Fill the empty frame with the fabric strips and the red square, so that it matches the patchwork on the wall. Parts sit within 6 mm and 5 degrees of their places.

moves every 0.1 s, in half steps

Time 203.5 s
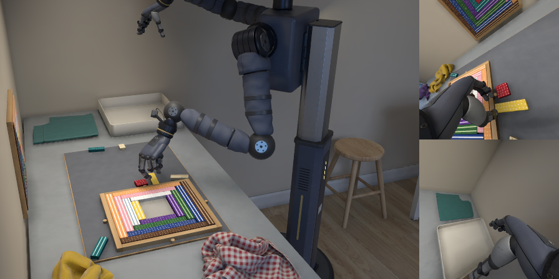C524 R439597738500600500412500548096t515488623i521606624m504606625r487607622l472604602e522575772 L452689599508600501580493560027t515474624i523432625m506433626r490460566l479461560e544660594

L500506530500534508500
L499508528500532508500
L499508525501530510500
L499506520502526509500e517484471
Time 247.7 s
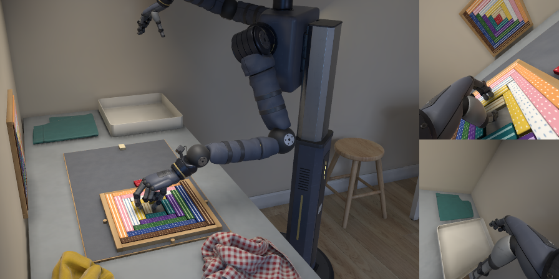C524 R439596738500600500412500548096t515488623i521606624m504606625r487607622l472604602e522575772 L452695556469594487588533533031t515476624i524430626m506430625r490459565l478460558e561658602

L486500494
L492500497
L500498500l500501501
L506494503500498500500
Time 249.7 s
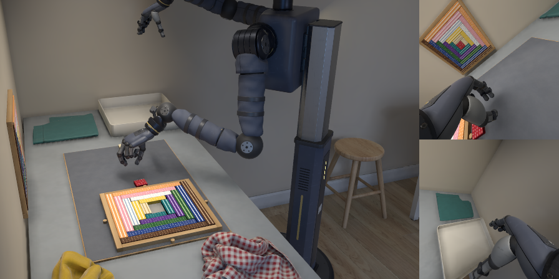C524 R439596738500600500412500548096t515488623i521606624m504606625r487607622l472604602e522575772 L430689622486599494592515536027t515474624i524433626m506432625r490460566l478461560e534664602

L466500603503500492500e421502526
L466498603503502492500e426502543
L465498602505502493500e425498546
L465500602505500493500e427492550
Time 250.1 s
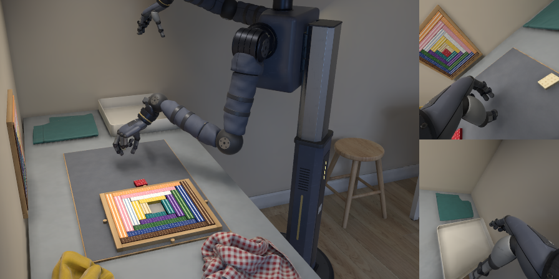C524 R439597738500600500412500548096t515488623i521606624m504606625r487607622l472604602e522575772 L422689644491600496593509536027t515474624i524433626m506432625r490460566l478461560e518664611

L465500602505500493500e424486547
L466500603503502492500e427482553
L467502600503502492500e428476552
L468506596505500493500e428470543
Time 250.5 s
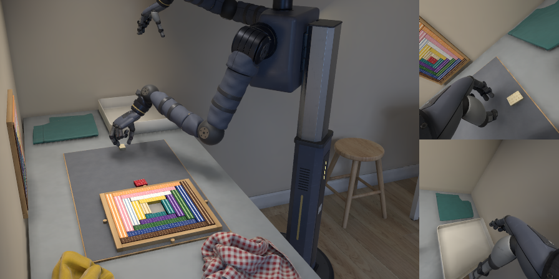C524 R439596738500600500412500548096t515488623i521606624m504606625r487607622l472604602e522575772 L415689665497600498593503535027t515474624i524433626m506432625r490460566l478461560e502660622

L474510575503500494500e440472530
L482510551503500494500e462480526
L492506526
hold
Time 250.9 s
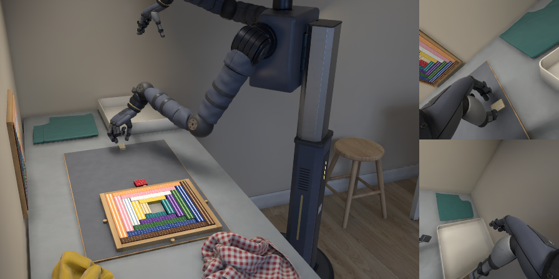C524 R439597738500600500412500548096t515488623i521606624m504606625r487607622l472604602e522575772 L412691675501600500593500536027t515474624i524433626m506432625r490460566l478461560e493656628

hold
hold
hold
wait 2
L500500497
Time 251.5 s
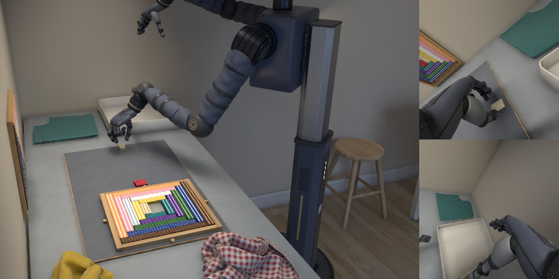C524 R439597738500600500412500548096t515488623i521606624m504606625r487607622l472604602e522575772 L412691675500600500593500536027t515474624i524433626m506432625r490460566l478461560e493656628

hold
hold
hold
L501514501
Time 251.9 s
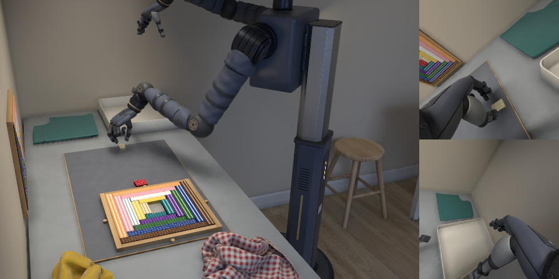C524 R439597738500600500412500548096t515488623i521606624m504606625r487607622l472604602e522575772 L412691675500600500593500536027t515474624i524433626m506432625r490460566l478461560e493656627

L501528504
L501532504
L500528500
L500520500e499500493
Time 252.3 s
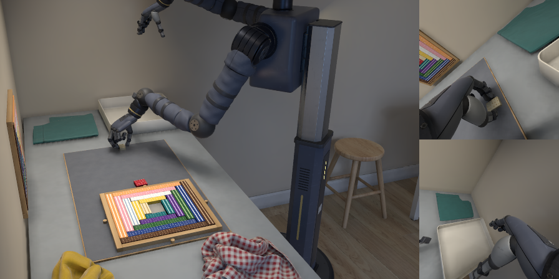C524 R439597738500600500412500548096t515488623i521606624m504606625r487607622l472604602e522575772 L412698675500600500593500536027t515474624i524433626m506432625r490460566l478461560e494656628

L500510500e493498490
L500502500e495498491
hold
hold
Lt500496500i500505500m501504500
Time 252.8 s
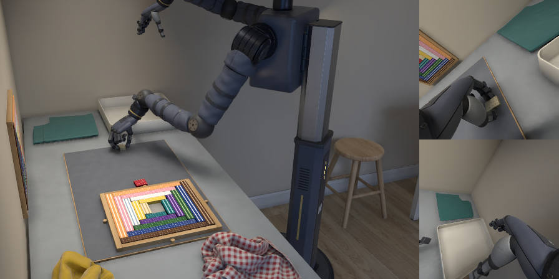C524 R439597738500600500412500548096t515488623i521606624m504606625r487607622l472604602e522575772 L412698675500600500593500536027t515474624i524433626m506432625r490460566l478461560e493656626

Lt500495500i500506500
Lt500495500i500506500m500505500
Lt500500499i500501500m500505500
Lt500497499i499503499m500501500l501500499
